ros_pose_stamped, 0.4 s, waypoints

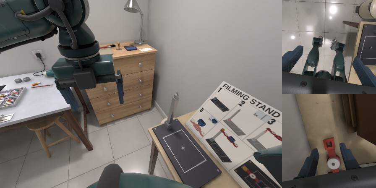R -9 -707 848, -14 -14 -98, -19 98 -11, 46. L 349 45 1126, 0 0 -100, 0 -100 0, 110. Base. Camera 112 -19 1336, 75 -17 -64, -22 -97 0
right_pose: {position: {x: -0.0093, y: -0.7069, z: 0.8475}, orientation: {x: 0.091, y: -0.991, z: 0.062, w: 0.077}}
right_gripper: {position: 0.0465}
left_pose: {position: {x: 0.3493, y: 0.0452, z: 1.1260}, orientation: {x: 1.000, y: 0.000, z: 0.000, w: 0.000}}
left_gripper: {position: 0.1100}
base: {forward: 0.0000, left: 0.0000, turn_left: 0.000}

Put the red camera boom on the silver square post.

right_pose: {position: {x: -0.0106, y: -0.7128, z: 0.8095}, orientation: {x: 0.091, y: -0.991, z: 0.062, w: 0.077}}
left_pose: {position: {x: 0.3490, y: 0.0451, z: 1.1251}, orientation: {x: 1.000, y: 0.000, z: 0.000, w: 0.000}}
base: {forward: 0.0001, left: 0.0000, turn_left: 0.000}
